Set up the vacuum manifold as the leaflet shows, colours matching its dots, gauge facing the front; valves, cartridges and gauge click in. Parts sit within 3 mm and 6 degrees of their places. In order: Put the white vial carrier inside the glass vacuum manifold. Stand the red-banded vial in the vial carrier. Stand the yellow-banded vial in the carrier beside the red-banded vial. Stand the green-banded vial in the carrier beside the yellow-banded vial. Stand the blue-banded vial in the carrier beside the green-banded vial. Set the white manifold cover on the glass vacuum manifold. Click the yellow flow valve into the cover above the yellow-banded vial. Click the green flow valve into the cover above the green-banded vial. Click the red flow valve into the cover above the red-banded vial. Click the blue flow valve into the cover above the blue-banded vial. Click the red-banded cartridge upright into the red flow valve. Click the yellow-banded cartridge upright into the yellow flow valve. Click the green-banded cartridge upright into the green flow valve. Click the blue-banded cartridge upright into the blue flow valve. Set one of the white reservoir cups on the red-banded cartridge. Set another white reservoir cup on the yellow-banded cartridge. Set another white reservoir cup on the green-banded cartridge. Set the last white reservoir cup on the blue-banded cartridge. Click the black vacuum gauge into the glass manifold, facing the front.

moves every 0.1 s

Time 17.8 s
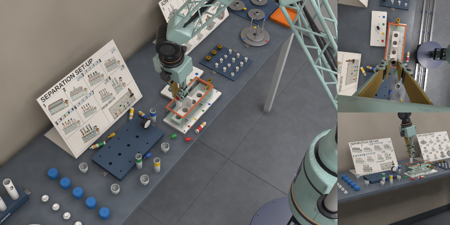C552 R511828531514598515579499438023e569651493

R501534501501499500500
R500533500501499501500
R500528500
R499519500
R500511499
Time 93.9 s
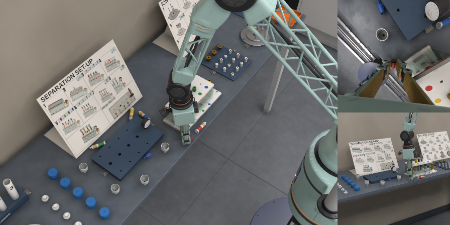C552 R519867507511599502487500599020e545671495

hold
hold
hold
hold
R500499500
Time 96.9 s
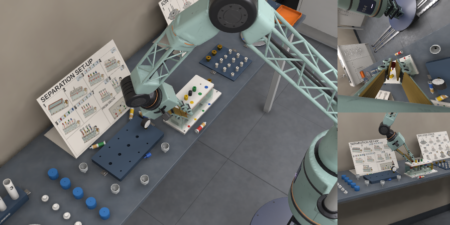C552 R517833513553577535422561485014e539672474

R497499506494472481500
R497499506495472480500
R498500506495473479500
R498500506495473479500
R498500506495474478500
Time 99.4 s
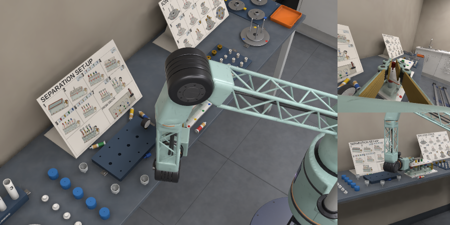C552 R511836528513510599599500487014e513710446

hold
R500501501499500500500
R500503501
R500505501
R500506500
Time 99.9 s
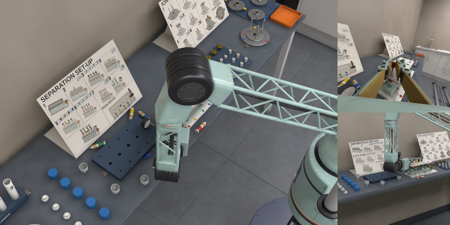C552 R511838528513511598599499487014e513711446

R500505500
R500504500
R500503500499499500500
hold
hold
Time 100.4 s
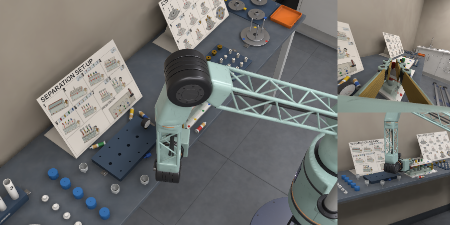C552 R511839528512512599599499488014e512712446

R500503500
R500506500500501500500
R500508500
R500508500
R500508500
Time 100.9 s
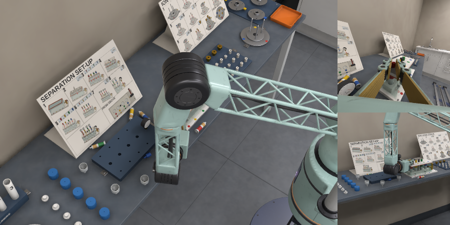C552 R511841528513510599599500487014e511715446

R500511500
R500512500
R500512500
hold
hold
R500508500
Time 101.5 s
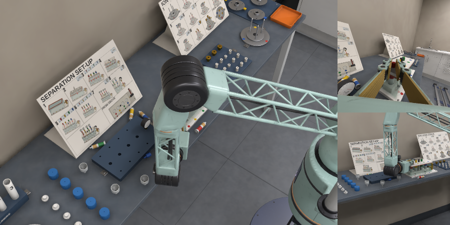C552 R511842528513508599599500487014e509717446

R500505500
R500502500
R500500500
hold
hold
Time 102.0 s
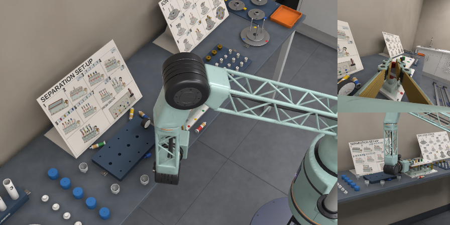C552 R511841528513511599599500487014e511715446

R500500500499500500510
hold
hold
hold
R500497497
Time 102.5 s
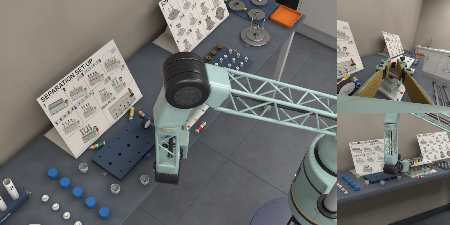C552 R511841528513511598599500487024e511714446

R499491491
R498484485499502502500
R497481481498505505500
R494485480496511510500
R490493478493516515500
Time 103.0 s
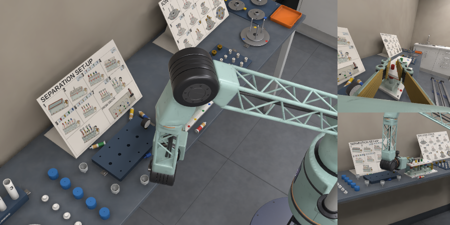C552 R510834520519516597598506480024e516705442

R485502477491520519500
R485507477491523521500
R484511479490524522500
R484511481489524523500
R485511482489524524500
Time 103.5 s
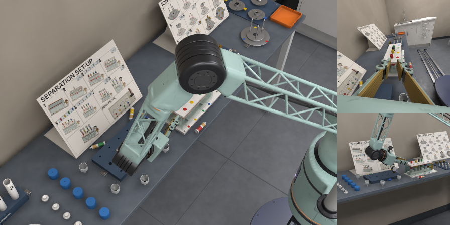C552 R502837509544541580575533442024e520698447

R486511483489524524500
R486511484489524524500
R486511484488524524500
R485512484488524524500
R486512484488524524500
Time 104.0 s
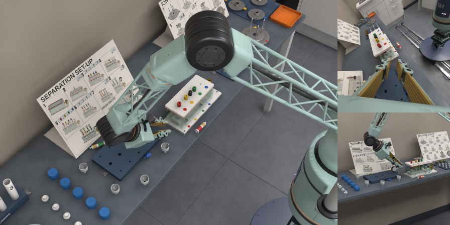C552 R495843500548572551528542414024e526688458

R485512483488525524500
R485512483488525524500
R484513483488524524500
R484514482488524524500
R484515482488523524500
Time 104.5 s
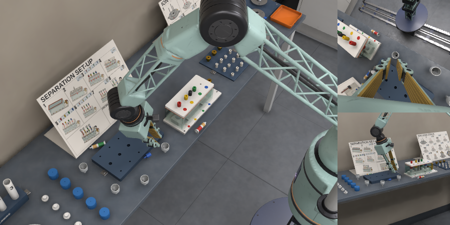C552 R487850491528594520474527407024e535677469

R485517483489521522500
R489518487490518519500
R493520493492515515500
R497518498494511511500
R499515499496506507500
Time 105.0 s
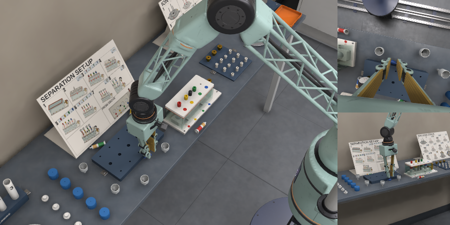C552 R482859485503600503444504418024e539673475

R500510500
hold
hold
hold
hold
R500500500500500500520
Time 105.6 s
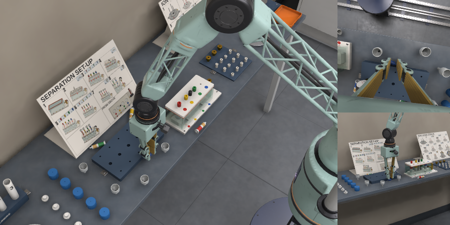C552 R482861485500600501442501419024e539674477

hold
hold
hold
hold
hold
R500504500499500500500
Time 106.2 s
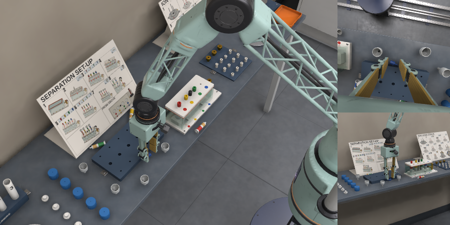C552 R482861485500600501442501419044e539674477

R500511500
R500515501499500500500
R500513500
R500508500
hold
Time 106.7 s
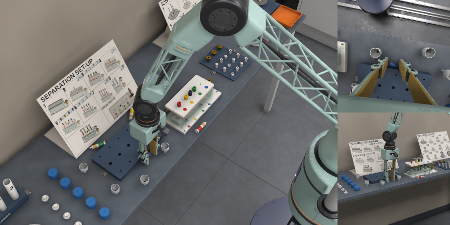C552 R482867485500600499442500419044e535677478

hold
hold
R500500500500500500485
R500500500
hold
hold
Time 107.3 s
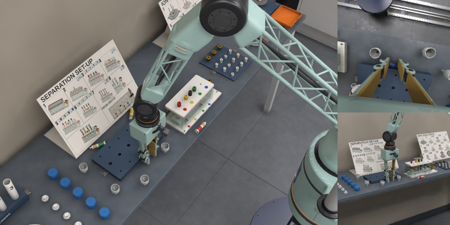C552 R482867485500600500442500419033e535678478

hold
hold
R500499500
R500493500
R500485500
R500477499500499500500
